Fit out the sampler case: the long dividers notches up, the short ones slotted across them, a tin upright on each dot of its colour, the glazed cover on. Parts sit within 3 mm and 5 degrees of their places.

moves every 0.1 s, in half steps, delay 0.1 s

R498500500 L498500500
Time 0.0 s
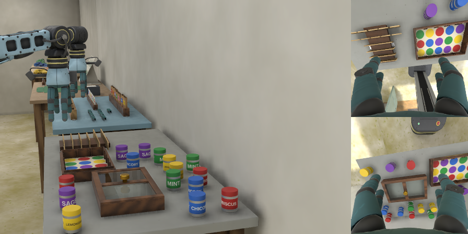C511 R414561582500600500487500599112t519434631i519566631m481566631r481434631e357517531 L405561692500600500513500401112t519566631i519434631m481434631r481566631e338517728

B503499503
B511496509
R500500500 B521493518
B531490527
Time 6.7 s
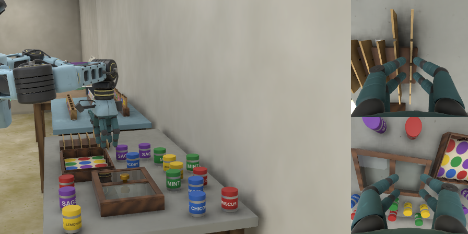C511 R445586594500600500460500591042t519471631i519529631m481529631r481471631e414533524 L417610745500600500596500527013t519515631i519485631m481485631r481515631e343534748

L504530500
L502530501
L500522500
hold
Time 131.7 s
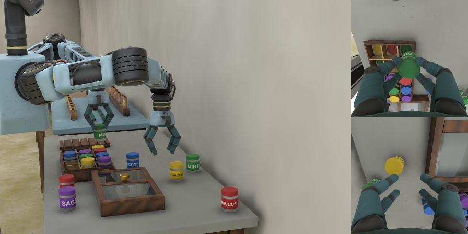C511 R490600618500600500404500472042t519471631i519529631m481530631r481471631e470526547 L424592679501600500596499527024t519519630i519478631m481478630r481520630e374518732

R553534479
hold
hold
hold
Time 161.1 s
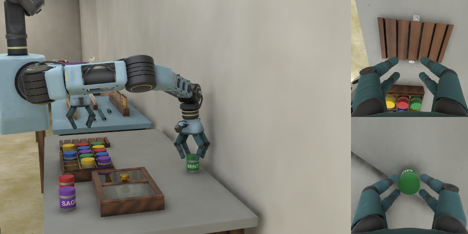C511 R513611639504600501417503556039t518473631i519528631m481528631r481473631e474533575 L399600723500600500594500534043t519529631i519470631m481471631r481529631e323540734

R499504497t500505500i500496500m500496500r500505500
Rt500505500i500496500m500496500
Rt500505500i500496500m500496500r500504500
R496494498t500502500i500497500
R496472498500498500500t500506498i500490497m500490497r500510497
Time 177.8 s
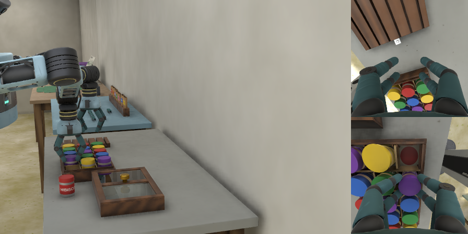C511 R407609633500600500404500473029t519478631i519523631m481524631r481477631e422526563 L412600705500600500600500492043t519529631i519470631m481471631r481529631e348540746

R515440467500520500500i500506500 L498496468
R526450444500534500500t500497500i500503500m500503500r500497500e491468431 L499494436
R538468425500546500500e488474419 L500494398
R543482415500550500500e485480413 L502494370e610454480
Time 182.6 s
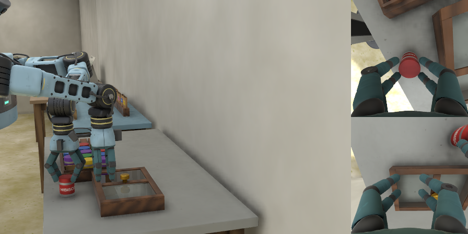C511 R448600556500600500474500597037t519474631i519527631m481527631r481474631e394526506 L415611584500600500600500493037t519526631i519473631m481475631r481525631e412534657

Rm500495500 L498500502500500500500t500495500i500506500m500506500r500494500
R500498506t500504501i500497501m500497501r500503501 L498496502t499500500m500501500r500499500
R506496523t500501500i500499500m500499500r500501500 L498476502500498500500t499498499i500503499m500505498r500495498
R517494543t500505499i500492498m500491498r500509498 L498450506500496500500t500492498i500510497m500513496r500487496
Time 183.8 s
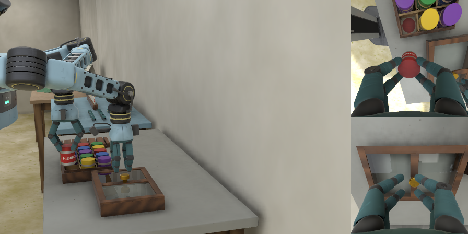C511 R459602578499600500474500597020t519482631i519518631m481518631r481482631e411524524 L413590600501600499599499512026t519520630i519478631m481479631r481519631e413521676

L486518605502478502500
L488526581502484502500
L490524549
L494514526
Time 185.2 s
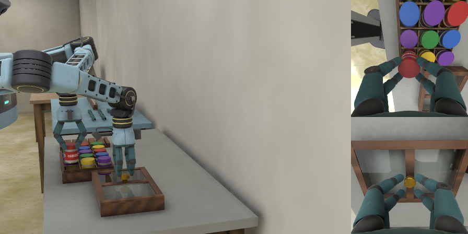C511 R460606580500600500474500597020t519481631i519518631m481518631r481482631e412526526 L411596620500600500596500527026t519520630i519478631m481479631r481519631e411521694

R498526502 L498558500
R498514502 L498556502
L498550502e506520494
L498540502e505514492
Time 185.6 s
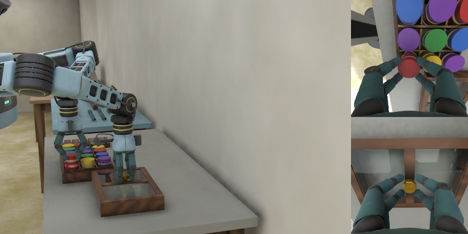C511 R460610581500600500474500597020t519481631i519518631m481518631r481482631e413528526 L411605620501600500596499527026t519520630i519478631m481479631r481519631e412525693

L496526500e503506492
hold
hold
hold
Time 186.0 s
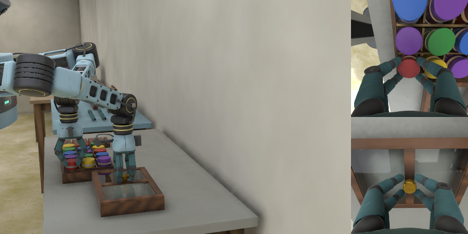C511 R460610581500600500474500597020t519481631i519518631m481518631r481482631e413528527 L411609620501600500596499527026t519520630i519478631m481479631r481519631e413527691

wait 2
R498502502t500504500i500495500m500495500r500506500 Lt500494499i500510497m500511497r500490497
R498504502498500498500 Lt499500500i500499500m500499500r500500499
Rt500504500i500495500m500495500r500506500 L500498500t500502500i500498500m500498500r500502500
R498504502t500504500i500495500m500495500r500506500 L500492502t500504500i500496500m500496500r500504500
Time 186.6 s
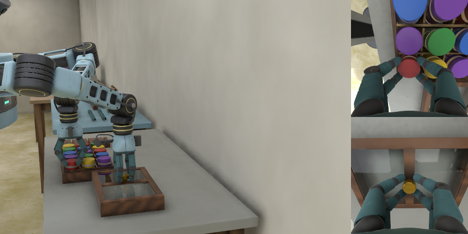C511 R460611581500600500474500597013t519485631i519514631m481514631r481486631e413528527 L411609620501600500596499527029t519522631i519476631m481478631r481521631e413527691

Rt500504500i500495500m500495500r500506500 L500470506t500507500i500493500m500493500r500508500
R498502500t500504500i500495500m500495500r500506500 L497446516t500507500i500493500m500493500r500509500
R498502500t500504500i500495500m500495500r500506499 L498436550t499504500i500497500m500496500r500505500
Rt500504500i500495500m500495500 L497440588
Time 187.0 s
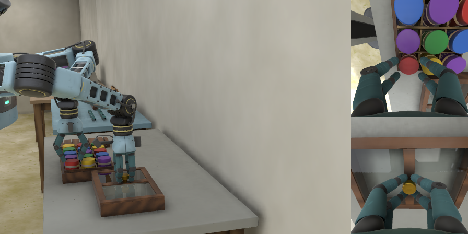C511 R460611581501600499474501597004t519489631i519510631m481509631r481492632e413528527 L411604621501600500596499527043t519529631i519470631m481471631r481529631e412525693

R498502502t500504501i500495500m500495500 L499454618i500501500
R498502502t500504500 L498468636
Rt500505498i500490496m500490496r500510496 L497476642
R498502500t499516491i500475485m500475485r500526485 L497480644
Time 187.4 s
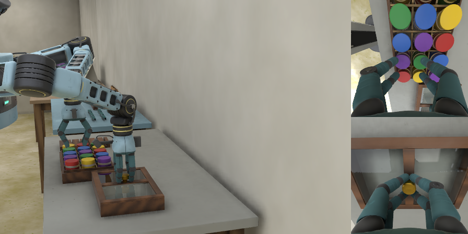C511 R460611581501600499474501597000t519492632i519507632m481507632r481492632e413528527 L411597636501600499596499527043t518529631i519470631m481471631r481529631e405521710

R498500500500500500500t499524484i500464473m500464473r500537473 L497482644e386512624
R498496500t499525484i500462471m500462470r500539470 L495482646e375522611
R498482500i500463471r500538470 L495482646e366528598
R498464500 L495482646
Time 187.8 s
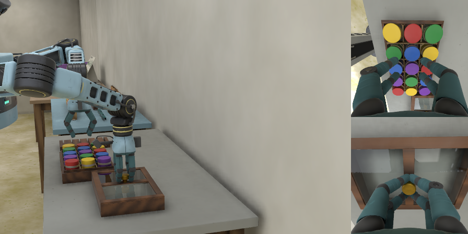C511 R460612581501600500474501597000t519495630i519505631m481504631r481495631e413529527 L411594662501600499596499527043t518529631i519471631m481471631r481529631e388523731

R498438500e490472493 L495482646
R496416502e488460495 L495482644
R489398511 L497482644
R480394527 L497482646
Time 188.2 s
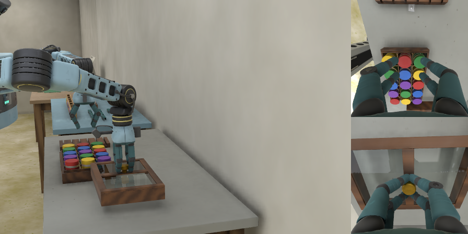C511 R460602581501600500474501597000t519495630i519505631m481504631r481495631e412525526 L411591685501600499596499527043t518529631i519471631m481471631r481529631e365530744

R464418553 L497482646
R448448580e509468535 L495484642
R434474601e518474552 L495486626
R430488609e522478560 L496488604
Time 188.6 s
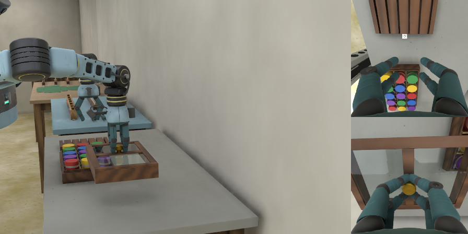C511 R454590590501600499474501597000t519495630i519505631m481504631r481495631e411519528 L412588707501600499596499527043t518529631i519471631m481471631r481529631e347539746

R427496611e523484568 L497492568
R425498611e523486572 L497496536
R425498611502498500500e522490580
R425498613e520492584
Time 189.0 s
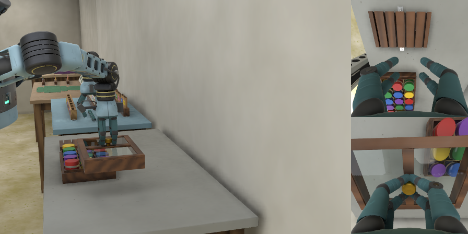C511 R443589608501600499474501597000t519495630i519505631m481504631r481495631e415516538 L411586718501600499596500527043t518529631i519471631m481471631r481529631e341543746

R425500613e515492589
R425500613e511492595
R425498611e507494599
R425498611e502498600
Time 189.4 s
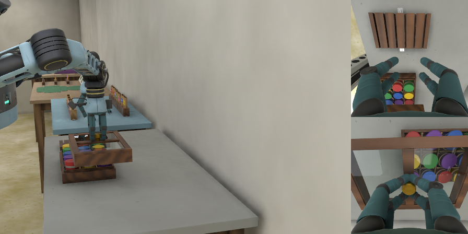C511 R432590626501600499473501596000t519495630i519505631m481504631r481495631e418514552 L411587719501600500596499527043t518529631i519471631m481471631r481529631e340543746

R428502609e498504602
R430508603e492508600
R441518586e492512586
R455524565e493518568
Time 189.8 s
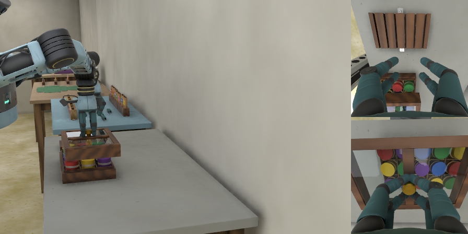C511 R421590643501600499473501596000t519495630i519505631m481504631r481495631e418514568 L411587719501600500596499527043t518529631i519471631m481471631r481529631e340543746

R473520538e495512542
R487512519
hold
hold
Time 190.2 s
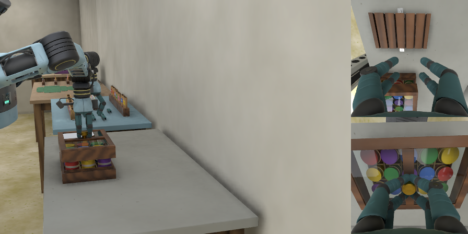C511 R417594650501600499473501596000t519495630i519505631m481504631r481495631e417516577 L411587719501600500596499527043t518529631i519471631m481471631r481529631e340543746

hold
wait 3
R498498494 L496498496
L496498494
hold
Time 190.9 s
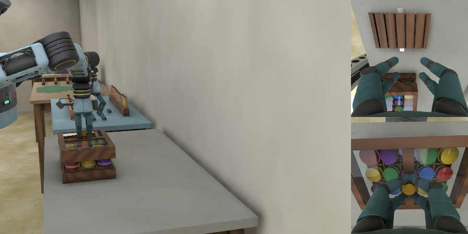C511 R416594650501600500473500596000t519495630i519505631m481504631r481495631e417516577 L411587718501600500596499527043t518529631i519471631m481471631r481529631e340543746

L498498496
hold
hold
R500508500498500502500
R502518502498502504500
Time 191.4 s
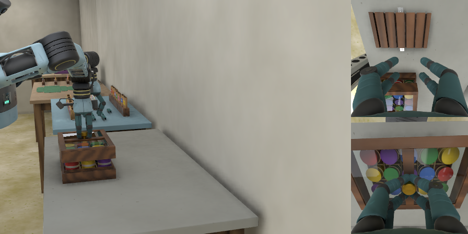C511 R417594650501600500473500596000t519495630i519505631m481504631r481495631e417516577 L411586718501600500596499527043t518529631i519471631m481471631r481529631e341543746

R502526504496502506500
R504528504496502506500
R502526502
R500522500
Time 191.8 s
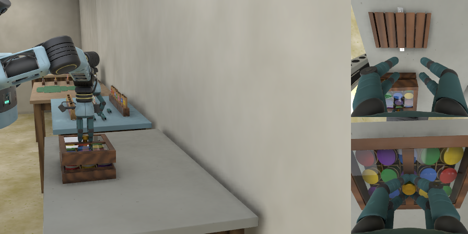C511 R417598651498600497474502597000t519495630i519505631m481504631r481495631e417519579 L411587718501600500596499527043t518529631i519471631m481471631r481529631e341543746

R496514494
R493508487
R493504487
R493504491502500498500
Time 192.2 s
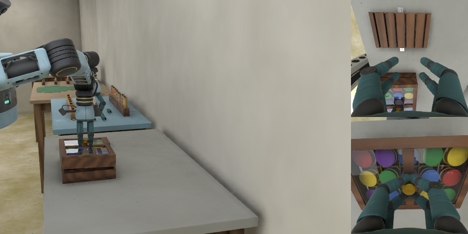C511 R417601650497600497474502597000t519495630i519505631m481504631r481495631e418521579 L411586718501600500596499527043t518529631i519471631m481471631r481529631e341543746

R494506494
R494508496504500496500
R496510498504500496500
R496510498504500496500
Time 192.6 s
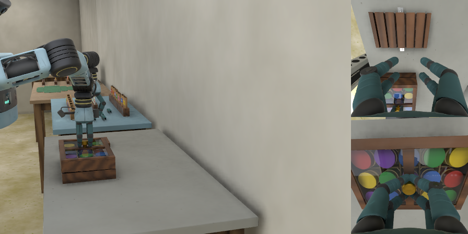C511 R417602650499600499474501597000t519495630i519505631m481504631r481495631e418521578 L411586718501600500596499527043t518529631i519471631m481471631r481529631e340543746

R498508498504500496500
R498504498
hold
hold
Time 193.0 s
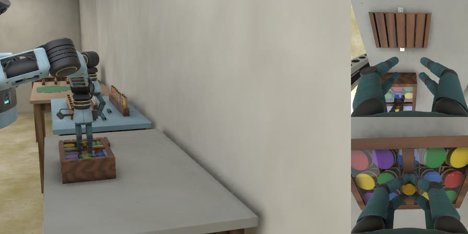C511 R416603650501600501474500597000t519495630i519505631m481504631r481495631e418521578 L411586718501600500596499527043t518529631i519471631m481471631r481529631e341543746

hold
Rt499519488i500468476m500468475r500533475
Rt499503496i500488491m500488491r500513491
R498500498t499482501i500515499m500515499r500486499
Rt499476501i500525500m500525500r500475500
R498496498t500477502i500526501r500475501
R498496498i500517501m500516501r500482501
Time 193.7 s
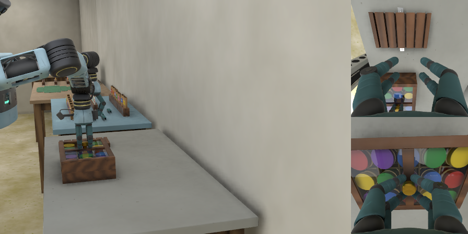C511 R416603650501600501474500597018t518481630i519515630m481515630r481485630e418521578 L411587718501600500596499527043t518529631i519471631m481471631r481529631e341543746

R498496498t500496500i500507500m500507500r500493500
R498492496i500501500r500498500e498492500
R501476486t500501500m500501500e497480488
R502456470r500501500
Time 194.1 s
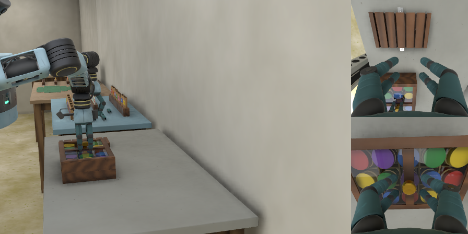C511 R416603650501600501474500597045t519469631i519530631m481530631r481469631e418521578 L411586718501600500596499527043t518529631i519471631m481471631r481529631e341543746

R506436448
R510424427
R513418413
R513418407498500502500e489456401
